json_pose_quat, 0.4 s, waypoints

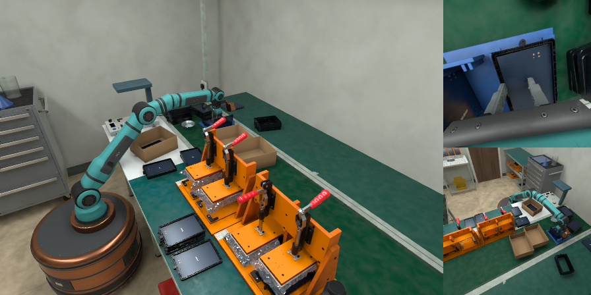R 1047 170 52, 0 16 -99, -1 99 16, 45. Base. Camera 168 -1445 967, 42 73 -54, 86 -51 -1
{"arm": {"position": [1.047, 0.170, 0.052], "rotation": [0.001, -0.006, 0.997, 0.079], "gripper": 0.045}, "base": [0.000, 0.000, 0.000]}

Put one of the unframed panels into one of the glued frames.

{"arm": {"position": [1.046, 0.166, 0.048], "rotation": [0.002, -0.007, 0.999, 0.041]}}
